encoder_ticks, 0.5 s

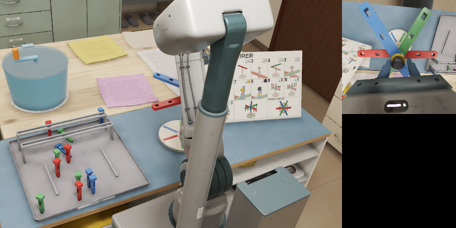R joints 2 31 -38 94 22 63 128, 516 -251 1092, 0 1 -100, -11 99 1, 44. Torso joints 589. Base. Camera -497 534 1901, 65 -46 -60, -51 -85 10
2068,2401,1616,3122,2293,2760,3501,44,589,0,0,2048

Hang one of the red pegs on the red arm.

2066,2381,1609,3091,2275,2808,3500,44,589,0,0,2048
